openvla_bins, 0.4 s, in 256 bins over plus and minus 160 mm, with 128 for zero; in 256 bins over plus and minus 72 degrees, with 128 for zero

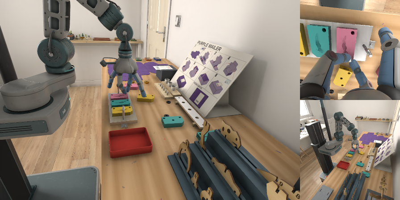R -117 -49 809, -5 89 46, 43 -40 81, 3, tips 0 -11 157, 97 0 156, 0 11 157, -97 0 156. Base. Camera 1186, 5 -89 -46

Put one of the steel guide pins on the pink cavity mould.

128 130 129 128 128 128 0 128 124 130 128 128 128 128 134 131 128 128 128 128 128 128
